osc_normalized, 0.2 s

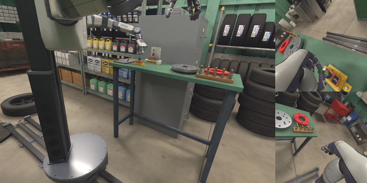R 555 -285 1214, 0 0 -100, 100 0 0, 96, tips 15 -12 123, 21 106 124, 4 106 125, -13 107 122, -28 104 102. L 541 326 962, 0 0 -100, -31 95 1, 2, tips 18 -34 106, 19 -58 108, 7 -45 63, -10 -42 56, -22 -42 51. Base. Camera 230 -903 1129, 22 90 -38, 97 -22 5

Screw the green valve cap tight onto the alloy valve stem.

[0.000, 0.000, 0.000, 0.000, 0.000, 0.000, -1.00, 0.000, 0.000, 0.000, 0.000, 0.000, 0.000, 0.000, 0.000, 0.000, 0.000, 0.000, 0.000, 0.000, 0.000, 0.000, -0.002, -0.001, 0.002, 0.000, -0.002, -0.619, 1.00, 0.000, 0.000, 0.000, 0.000, 0.000, 0.000, 0.000, 0.000, 0.000, 0.000, 0.000, 0.000, 0.000, 0.000, 0.000, 0.000, 0.000, 0.000]
